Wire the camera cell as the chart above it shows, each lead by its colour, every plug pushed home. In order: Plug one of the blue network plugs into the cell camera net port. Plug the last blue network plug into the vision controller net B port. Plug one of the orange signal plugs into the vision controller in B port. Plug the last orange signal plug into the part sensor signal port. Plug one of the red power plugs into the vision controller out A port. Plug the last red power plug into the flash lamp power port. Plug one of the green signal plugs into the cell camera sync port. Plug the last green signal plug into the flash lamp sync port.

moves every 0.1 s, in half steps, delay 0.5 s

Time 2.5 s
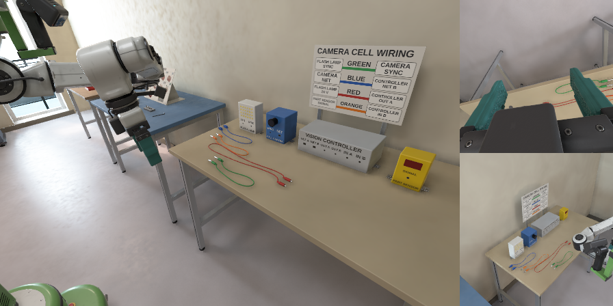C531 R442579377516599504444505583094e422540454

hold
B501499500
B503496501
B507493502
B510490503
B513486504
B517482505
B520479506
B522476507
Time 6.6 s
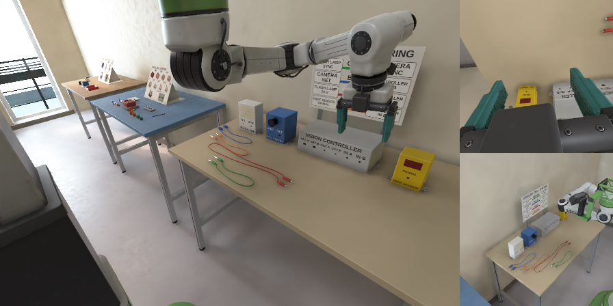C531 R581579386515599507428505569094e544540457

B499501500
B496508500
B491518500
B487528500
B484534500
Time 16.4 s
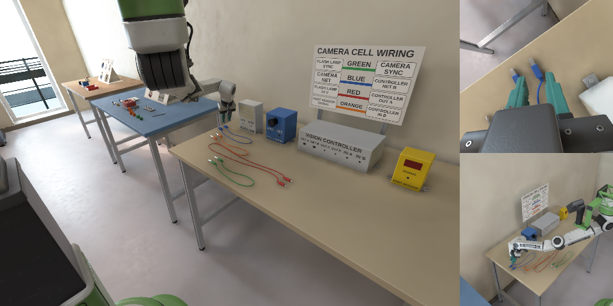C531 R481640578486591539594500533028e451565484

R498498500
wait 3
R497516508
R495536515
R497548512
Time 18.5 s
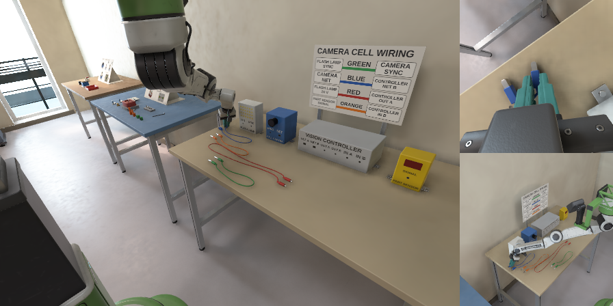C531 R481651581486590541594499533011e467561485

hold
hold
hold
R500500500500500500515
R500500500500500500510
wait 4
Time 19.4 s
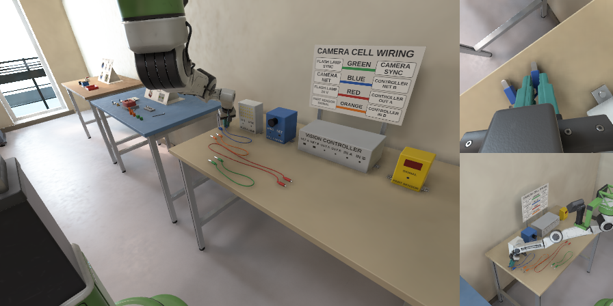C531 R481651582486590541594499533011e467561485

hold
hold
R498502500e492512497
R494508497502500502500e481530490
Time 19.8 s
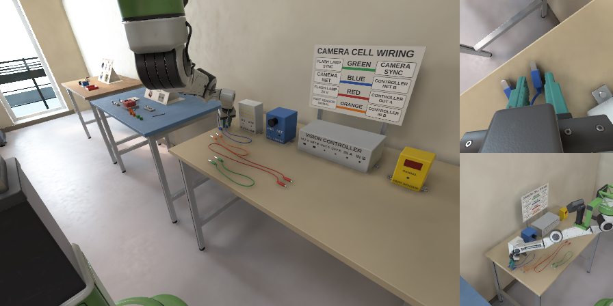C531 R481651582486590541594499533025e467561486

R493512495504500504500
hold
hold
hold
R498498504502500500500
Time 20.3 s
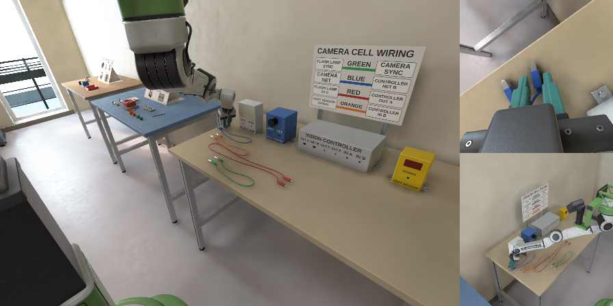C531 R481651582486590541595499533021e466562485

R499498506502500500479
R498498504502500500500
R500500502
hold
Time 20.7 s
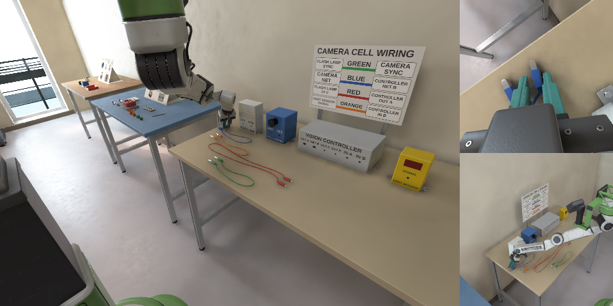C531 R480652581485589542595500533021e463566484

hold
hold
hold
hold
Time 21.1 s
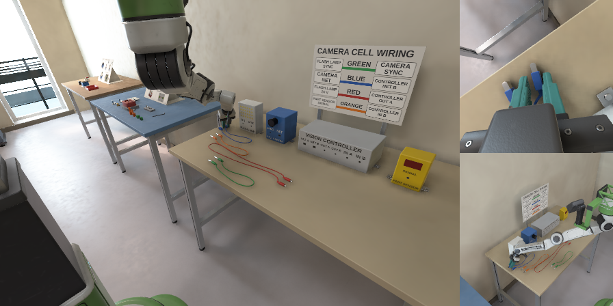C531 R480652582485589543595500533021e464565484

R496482496500498502500
R495468488500500502500
R496464480
R497460468496504502500e434528481
R500456446493510509500e428520481
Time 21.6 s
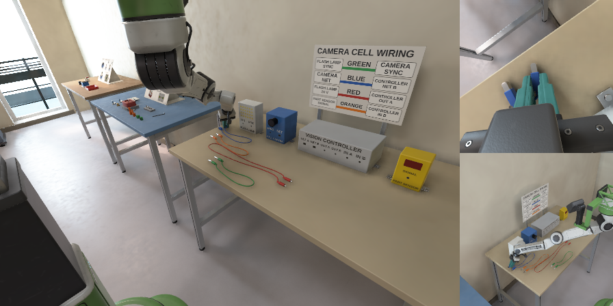C531 R480652582485589544595500533011e465564484

R502454423489516515500e425522476
R508456407486520522500
R516458402487522526500
R527464407487524528500
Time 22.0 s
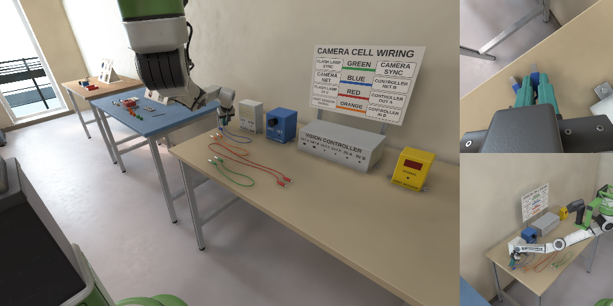C531 R479646580484589544595501532011e455572481

R535474414489526529500e488492503
R542482423491526531500e501484512
R547486429493526531500e515488512
R553488432495526529500e527492511
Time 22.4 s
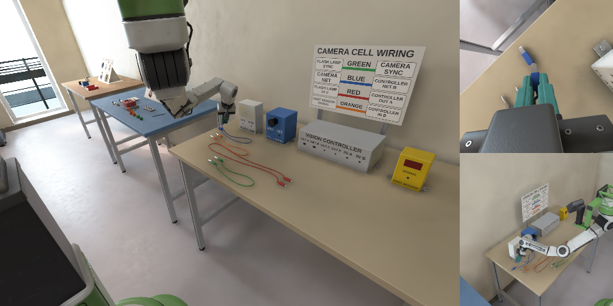C531 R480637563479589540597514520011e440577476

R556488436497526530500e533492513
R556488440501526530500e540490516
R556490442503526530500
R557488444505526528500
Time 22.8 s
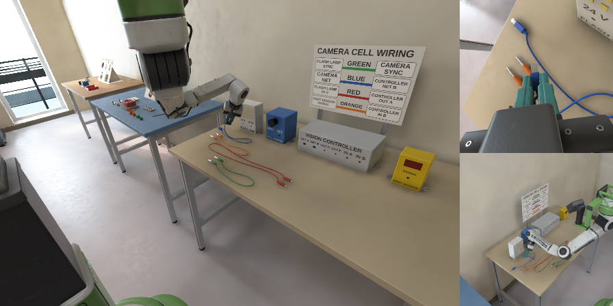C531 R487632546468586540594535501011e436577475

R561488445505528528500
R561490449507528527500
R563490451511526527500e566484513
R566490455513526527500e577460522
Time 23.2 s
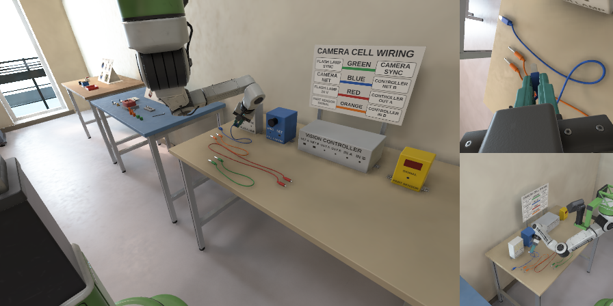C531 R498630532459578547583554484011e443576477

R568490457513528525500e591438527
R568490461512528523500e601434520
R571488463514528523500e605442507
R571488463516528520500e608452495
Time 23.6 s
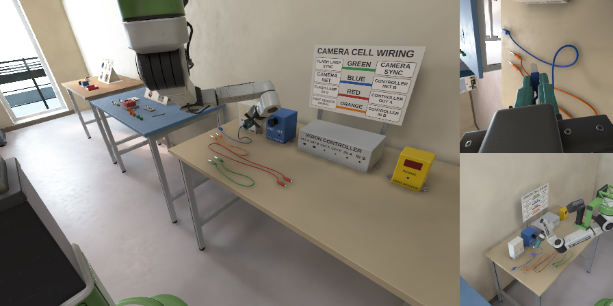C531 R511627521455566559566570472011e453574480

R573488462518528520500e609462483
R573490464520528518500e604470473
R571490467520526516500e595474468
R559490472515522512500e577482468
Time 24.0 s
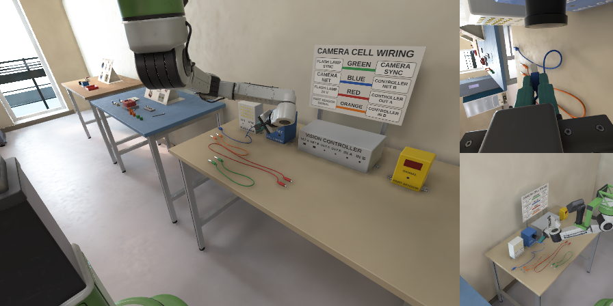C531 R525625512458551575546583469011e472564484

R544492477511516509500e554488474
R521496488507510505500
R506500495
hold
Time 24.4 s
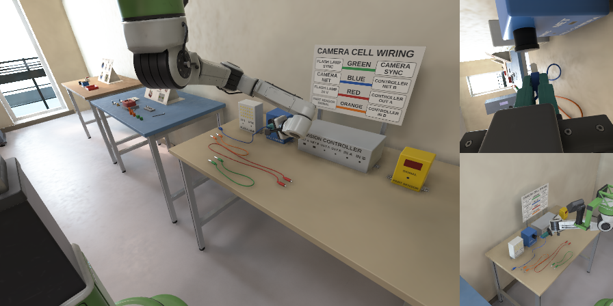C531 R540623504468534589528593474011e494555480

hold
hold
hold
hold
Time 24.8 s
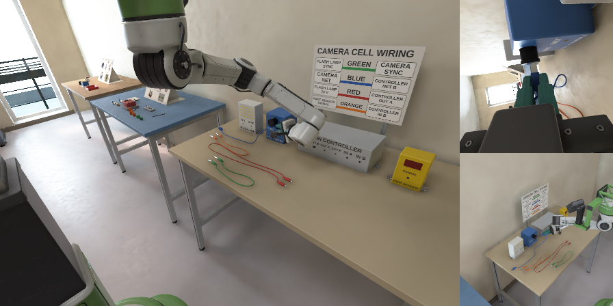C531 R547622500476526594520596479011e506552475

R495520513504500504500
R489542525509498507500
R485560534511498511500
R486564536511500513500
R486564536513502513500
R490558535511502511500
R501540530509500509500
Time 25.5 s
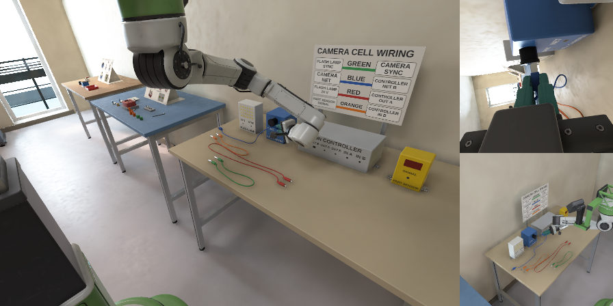C531 R547624501476525594519596480011e506554474

R508522523509500509500
R509508511
R504502504
hold
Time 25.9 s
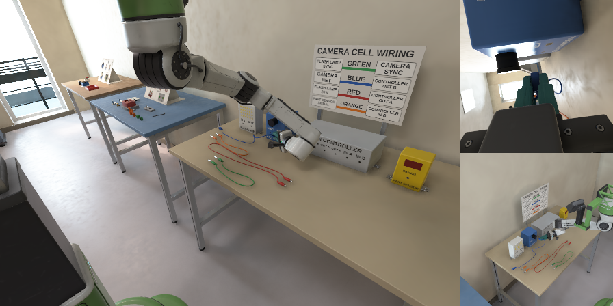C531 R544637508473514595511599489011e508565468

hold
hold
hold
R500500500
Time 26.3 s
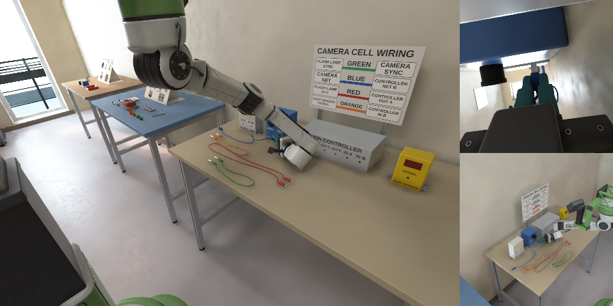C531 R545643513472506596505600495011e510572461

R502500500
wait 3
R502500500
R504500504
R507500507
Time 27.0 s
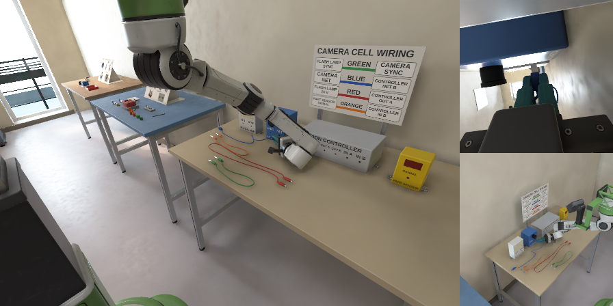C531 R545643513473506596505600495011e511572461

R507498509
R507500507
R507500507
R507500507
R509500507
